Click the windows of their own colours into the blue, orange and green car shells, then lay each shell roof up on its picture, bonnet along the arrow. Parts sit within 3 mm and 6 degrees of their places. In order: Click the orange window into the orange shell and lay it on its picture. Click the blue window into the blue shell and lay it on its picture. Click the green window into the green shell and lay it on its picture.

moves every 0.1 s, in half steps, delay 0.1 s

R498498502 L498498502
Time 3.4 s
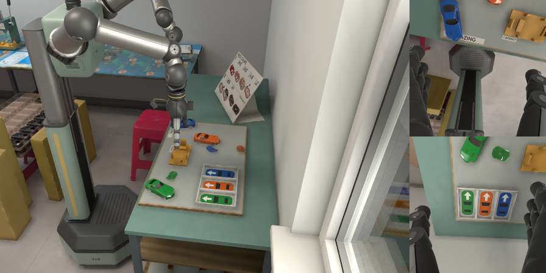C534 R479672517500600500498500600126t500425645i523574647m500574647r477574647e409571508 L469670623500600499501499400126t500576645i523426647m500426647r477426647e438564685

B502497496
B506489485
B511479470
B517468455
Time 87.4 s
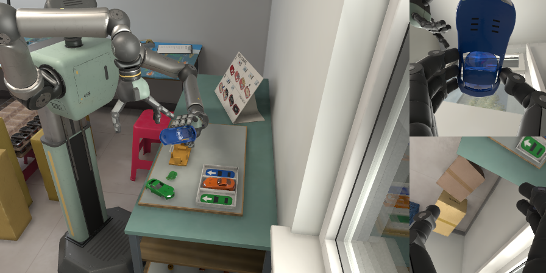C534 R453633469505600497591497541104t500438645i523560647m500560647r477603629e372560469 L488669508478475406520594471052t500538644i523470646m500468646r477468646e482666649

L540584507590498499500e539402477
L544584517592494497500
R496500498 L541580525590492497500
L543576533592490495500
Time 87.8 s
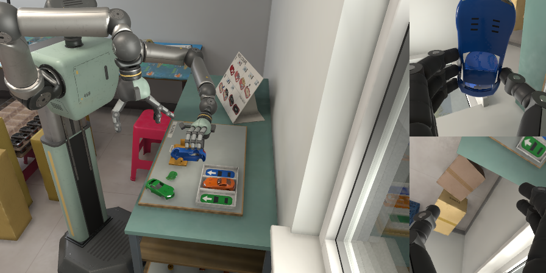C534 R453633469505600496591497541104t500438645i523560647m500560647r477603629e373560469 L498689509481539410521591535052t500538644i523470646m500468646r477468646e489646647

L545572539590488493500
L545566543588488490500e518424358
L545564545586486490500e501436336
L539562543576486490500e487462340
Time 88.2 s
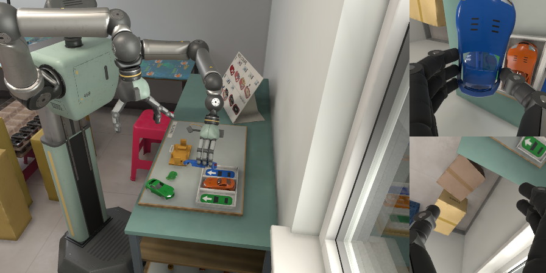C534 R453633469505600496591497541104t500438645i523560647m500560647r477603629e372560469 L508707519490587452518549585052t500538644i523470646m500468646r477468646e495629624

L527560535558490492500e478490365
L515540520536494493500
L504522512518498497500
hold
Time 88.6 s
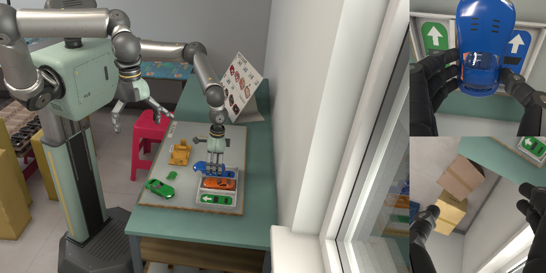C534 R453634468505600497591497541104t500438645i523560647m500560647r477603629e372560469 L516718527498600494512506599052t500538644i523470646m500468646r477468646e492624597

L496504502502500500500
hold
L496500500
hold
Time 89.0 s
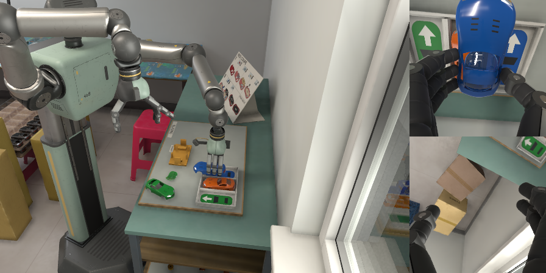C534 R453633469505600496591497541104t500438645i523560647m500560647r477603629e372560469 L516720528498600497511503599052t500538644i523469646m500468646r477468646e491625594

hold
hold
L496500502
hold
hold
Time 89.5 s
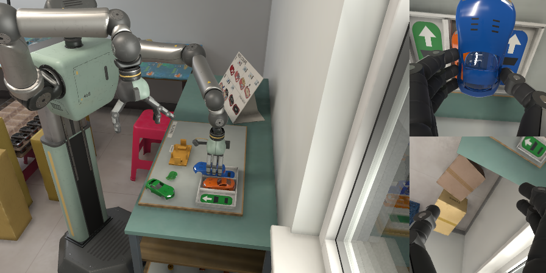C534 R453633469505600496591497541104t500438645i523560647m500560647r477603629e372560469 L516720527498600497511503599052t500538644i523469646m500468646r477468646e491625594

hold
L504498508
L511500518
L529502537
L543508553
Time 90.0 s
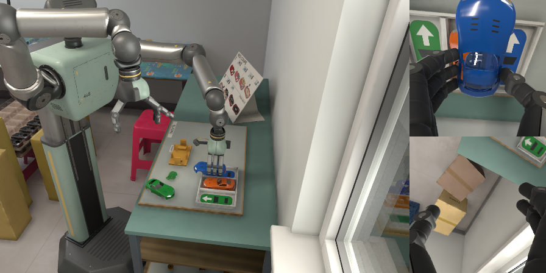C534 R453633469505600497591497541104t500438645i523560647m500560647r477603629e372560469 L517720529498600497512503599052t500538644i523469646m500468646r477468646e491625595

L546518557
L541528551
L525540533
L510550514
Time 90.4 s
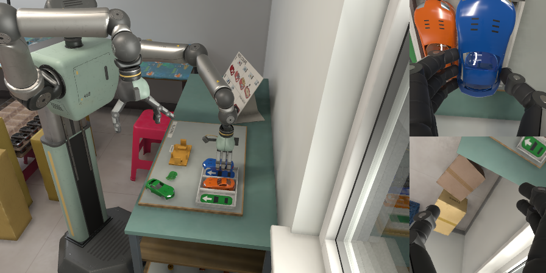C534 R453633469505600496591497541104t500438645i523560647m500560647r477603629e372560469 L527725540498600497511503599052t500538644i523469646m500468646r477468646e493627602

L500540504500500498500
L498522502
L496508500
hold
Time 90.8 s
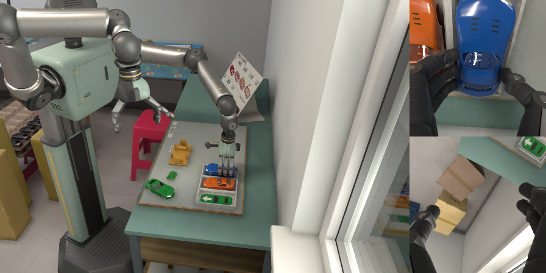C534 R453633469505600497591497541104t500438645i523560647m500560647r477603629e372560469 L529733542499600497511503599052t500538644i523469646m500468646r477468646e493632602

L498498502
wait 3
Lt500482496i500509498m500510498r500510498
Lt500501500i500501500m500501500r500501500
Li500499500m500499500r500499500
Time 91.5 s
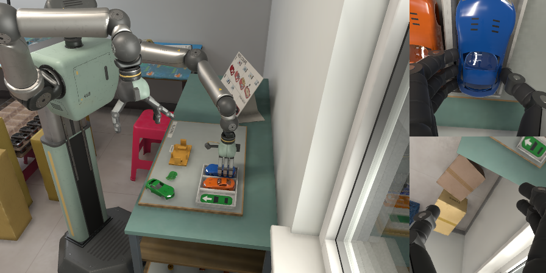C534 R453633469505600496591497541104t500438645i523560647m500560647r477603629e372560469 L529734542499600497511503599052t500538644i523469646m500468646r477468646e493633602

hold
Lt500499500i500499500m500499500r500499500
Lt500499500i500499500m500499500r500499500
Lt500503500i500496500m500496500r500496500
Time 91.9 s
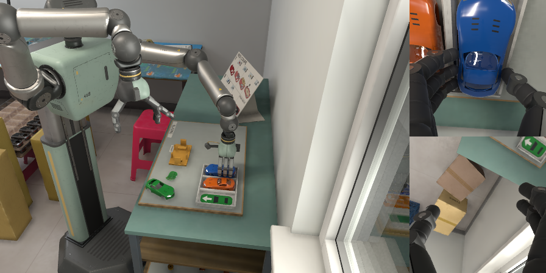C534 R453633469505600496591497541104t500438645i523560647m500560647r477603629e372560469 L529734542499600497511503599056t500541644i523468646m500467646r477467646e493633602

Lm500495500r500495500
hold
Lt500501500i500496500m500497500r500497500
Lt500499500i500496500
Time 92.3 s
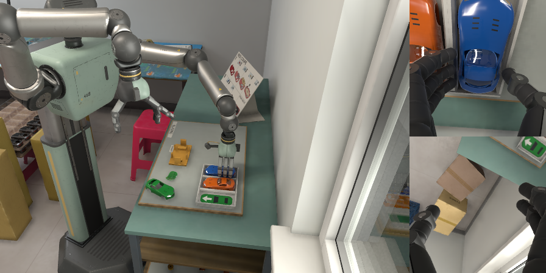C534 R453633469505600496591497541104t500438645i523560647m500560647r477603629e372560469 L529734542499600497511503599063t500543644i523465646m500462646r477462646e493633602

hold
L498496502
L498490502
L498480502
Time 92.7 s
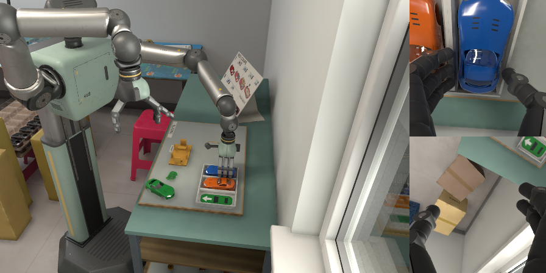C534 R453633469505600496591497541104t500438645i523560647m500560647r477603629e372560469 L529734542499600497511503599064t500542644i523461646m500461646r477461646e493633602

L498468500
L498450500
L498430502e500456504
L498430502
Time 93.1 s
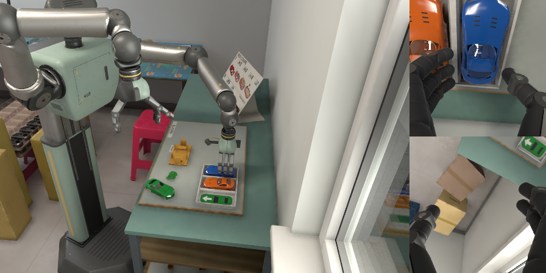C534 R453633469505600496591497541104t500438645i523560647m500560647r477603629e372560469 L529727542499600497511503599063t500542644i523461646m500461646r477461646e493629603

L498450502
L498474502
L498490502
hold
